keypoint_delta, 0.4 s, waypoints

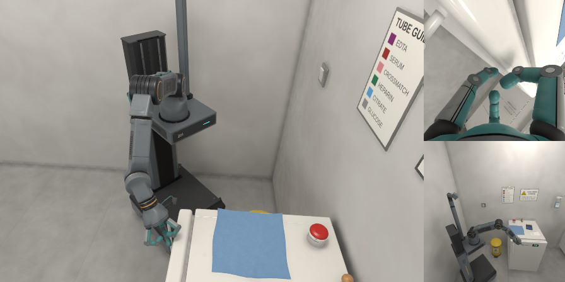R -139 884 541, 40 82 -42, 17 -51 -84, 9, tips 0 0 147, 16 9 108, -16 9 108. Camera 1713, 1 62 79, 100 -2 0

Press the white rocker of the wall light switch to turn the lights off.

R558385578505499503509503512t500499499i501500500m499500500
